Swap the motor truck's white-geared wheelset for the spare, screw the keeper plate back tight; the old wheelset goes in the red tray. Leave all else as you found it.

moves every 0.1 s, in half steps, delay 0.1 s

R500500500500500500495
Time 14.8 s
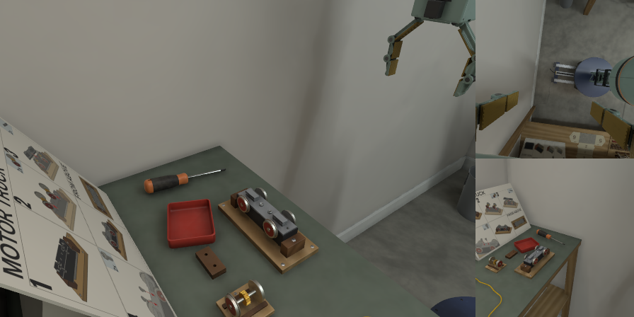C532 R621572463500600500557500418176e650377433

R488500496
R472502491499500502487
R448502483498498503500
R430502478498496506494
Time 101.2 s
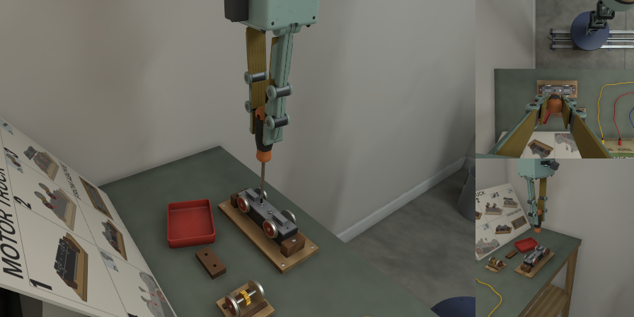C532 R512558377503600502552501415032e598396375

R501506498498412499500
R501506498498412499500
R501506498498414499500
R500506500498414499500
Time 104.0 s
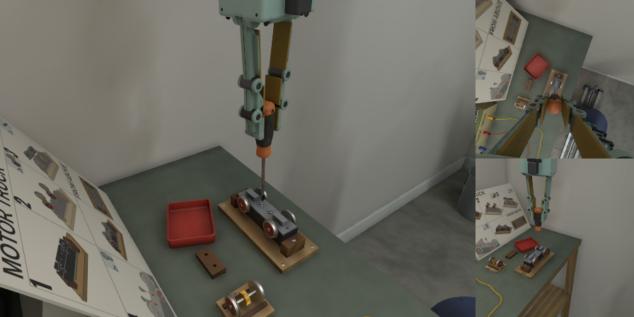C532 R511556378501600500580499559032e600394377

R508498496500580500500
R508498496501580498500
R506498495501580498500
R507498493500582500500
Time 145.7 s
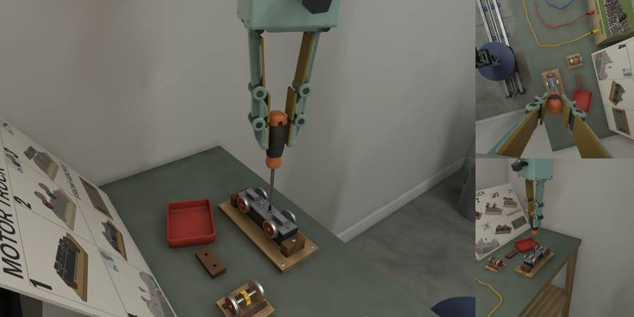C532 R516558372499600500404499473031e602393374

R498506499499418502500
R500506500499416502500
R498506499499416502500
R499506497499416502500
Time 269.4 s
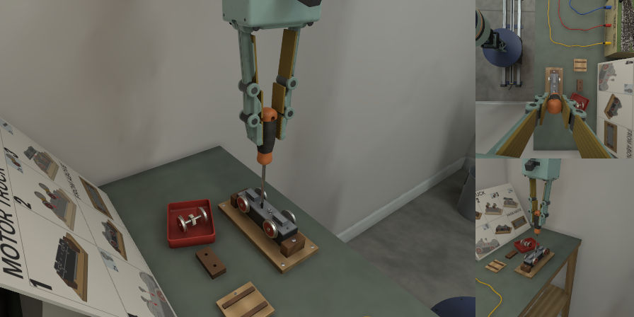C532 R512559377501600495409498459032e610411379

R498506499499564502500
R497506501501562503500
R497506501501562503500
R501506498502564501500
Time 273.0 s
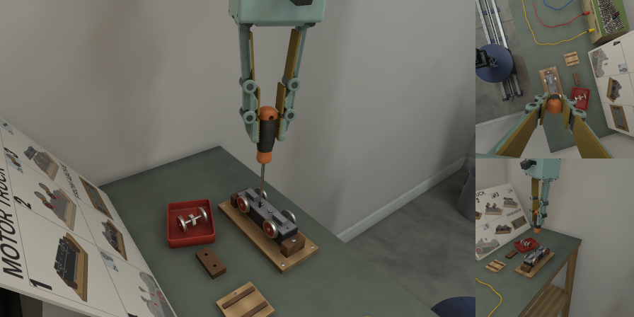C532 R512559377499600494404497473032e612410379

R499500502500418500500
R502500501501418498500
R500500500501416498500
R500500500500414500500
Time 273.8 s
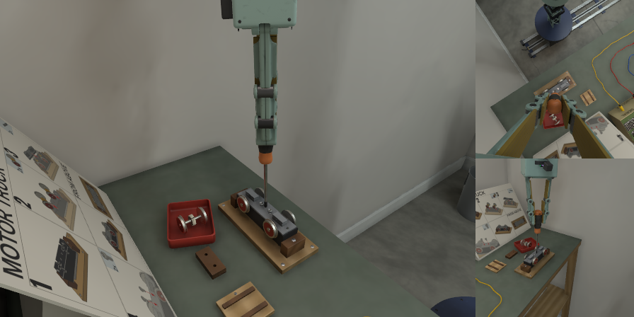C532 R512559377506600498497498400032e608412378

R499500502500420500500
R499498502501450498500
R500498500
hold
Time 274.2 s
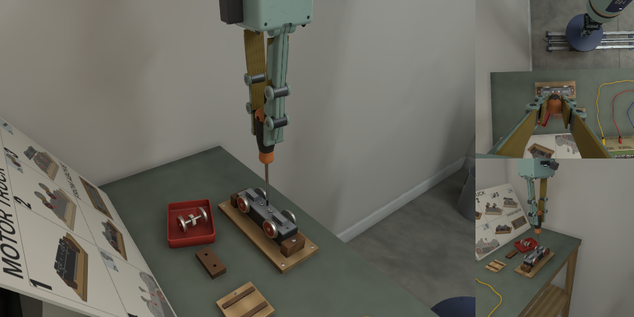C532 R512559377507600501543498410032e607413376

R500500500499500502500
hold
hold
R500504500
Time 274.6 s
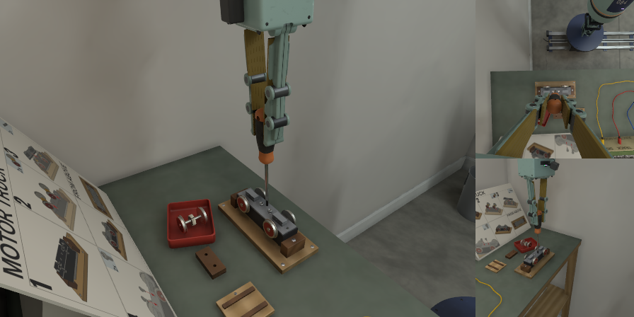C532 R512559377506600500543498410032e607413376

R500508500500504500500
R500508500500522500500
R500506500500544500500
R500506500500558500500
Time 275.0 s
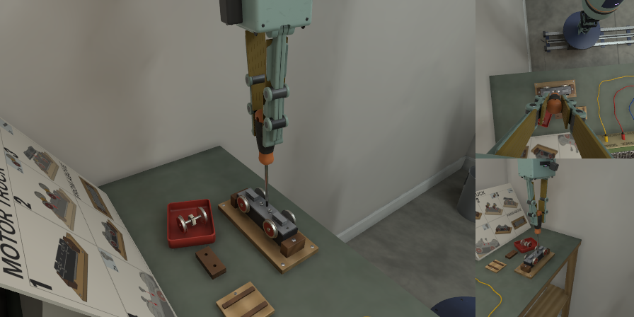C532 R512559377506600500528498404032e607413377

R498506499500564500500
R499506497499566502500
R499506497499564502500
R501506498498564503500
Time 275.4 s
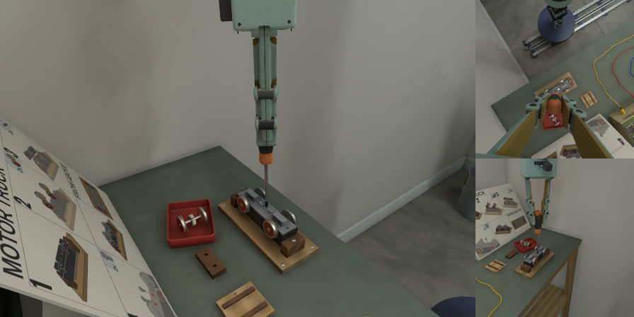C532 R512559377506600498486499401032e607413377

R498506499498566503500
R498506499498566503500
R500506500499566502500
R500506500499566502500
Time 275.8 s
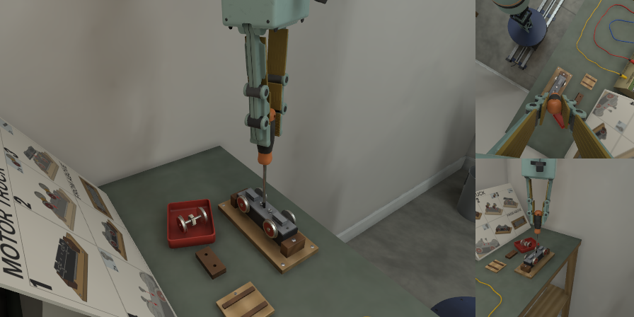C532 R512559377503600496442498419032e609412378

R498506499499564502500
R499506497499564502500
R499506497499566502500
R500506500500566500500
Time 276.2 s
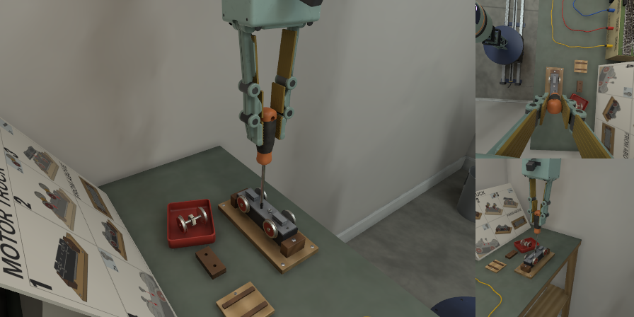C532 R512559377501600494411498455032e610411379

R498506499500566500500
R497506501501566503500
R500506500501564503500
R500506500501564503500
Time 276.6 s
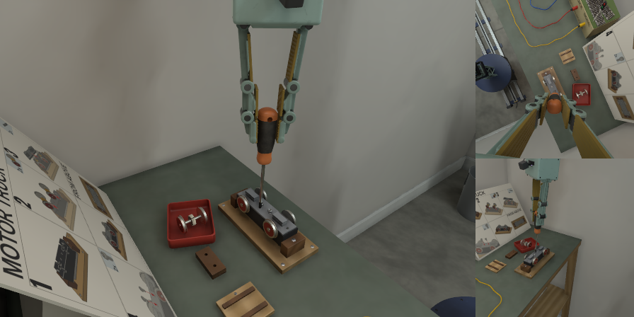C532 R512559377497600495400498508032e612409378

R500506500500566500500
R497506501500566500500
R500506500502564501500
R500506500502564501500
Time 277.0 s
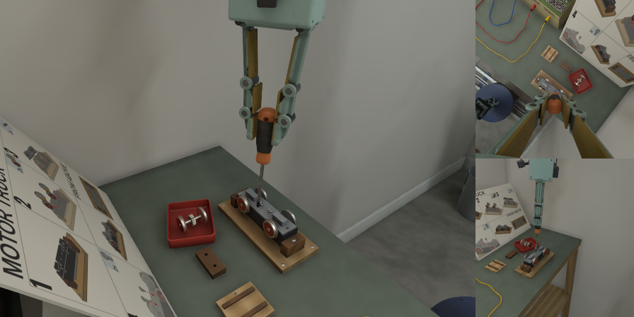C532 R512559377496600496412498548032e613409378

R500506500502566501500
R500506500503566499500
R500506500503566499500
R500506500502566501500
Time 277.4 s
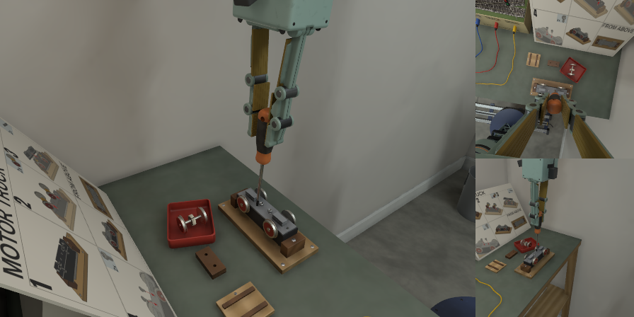C532 R512559377494600499450498586032e614408377

R502506501502560501500
R502506501502538501500
R501506503501514498500
hold
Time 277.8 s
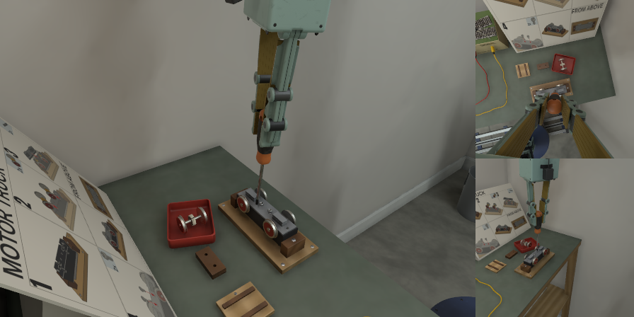C532 R512559377493600501476498597032e615408376

hold
R503500499
R503496499502496501500
R501496498500470500500
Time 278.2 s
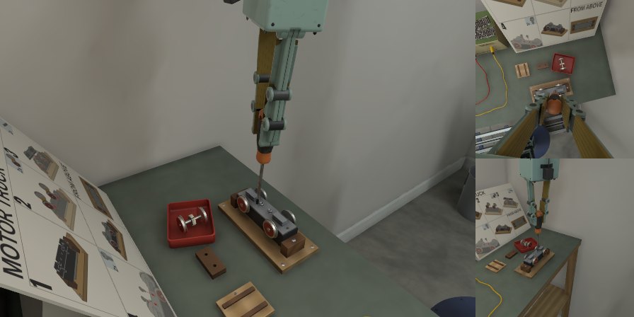C532 R512559377494600501476498597032e614408376

R500496500500442500500
R499500502500428500500
R502500501498426499500
R500500500498426499500
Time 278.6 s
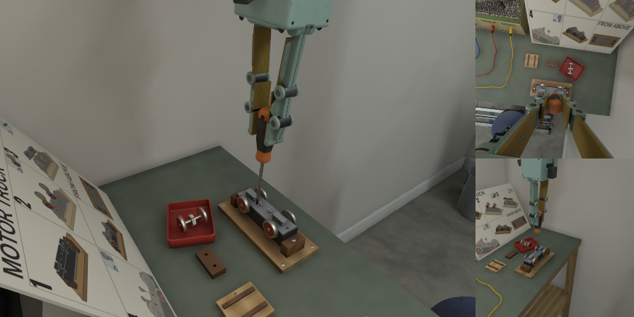C532 R512559377494600498438497578032e615408377

R500500500498424499500
R500500500500424500500
R500500500500424500500
R500500500500422500500
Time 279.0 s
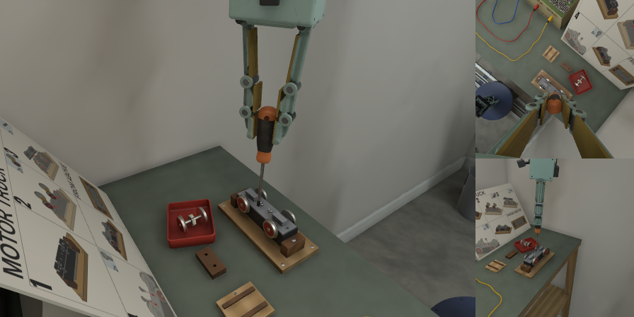C532 R512559377496600495406498533032e613408378

R500500500500422500500
R500500500500420500500
R500500500500418500500
R500500500500418500500
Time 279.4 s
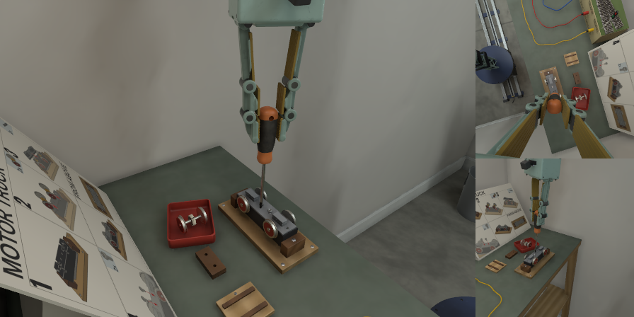C532 R512559377500600494403498474032e612410379

R500500500500418500500
R500500500500418500500
R500500500501416498500
R500500500501414498500
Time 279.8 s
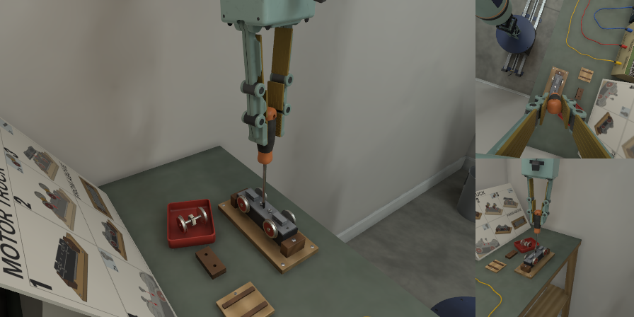C532 R512559377503600495436498423032e609411379

R500500500500414500500
R500500500500414500500
R500500500500414500500
R500500500500412500500
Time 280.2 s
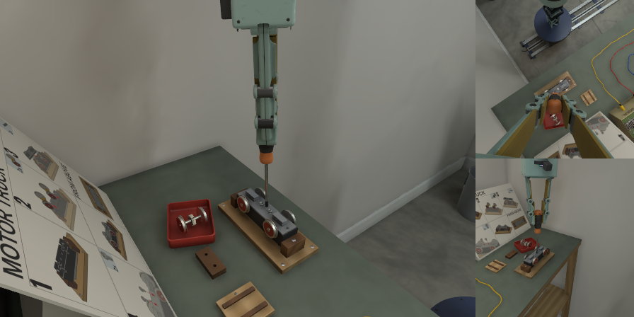C532 R512559377506600498496498400032e608413377

R500500500500418500500
R500498500500448500500
hold
R500498500500498500500
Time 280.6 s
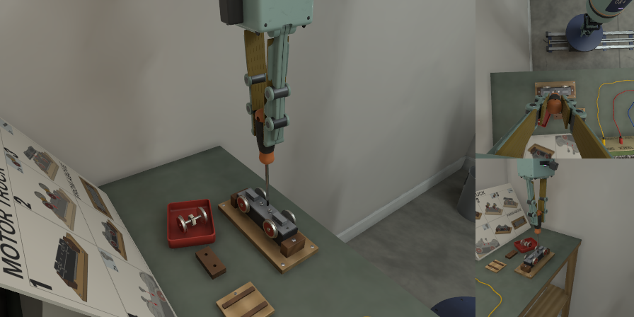C532 R512559377507600501542498409032e607413376

hold
R500500500
R500506500500498500500
R500508500500502500500
R500506500500524500500
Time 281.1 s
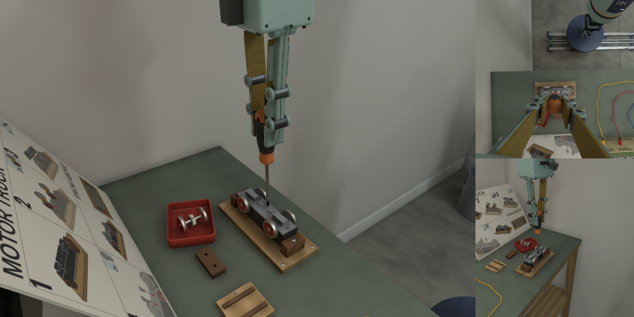C532 R512559377507600501543498410032e607413376

R500506500500546500500
R500506500500558500500
R500506500499562502500
R500506500499564502500
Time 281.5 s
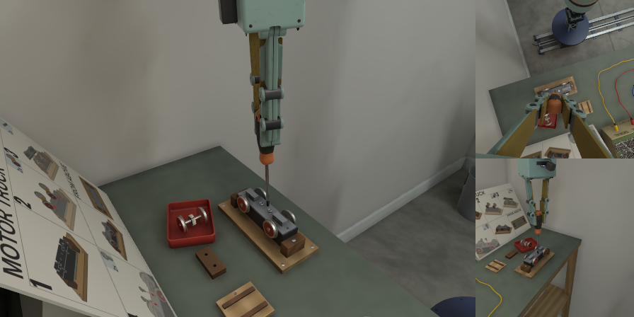C532 R512559377507600500511499401032e607413376

R499506497499566502500
R499506497499566502500
R499506497498566503500
R498506499496566502500
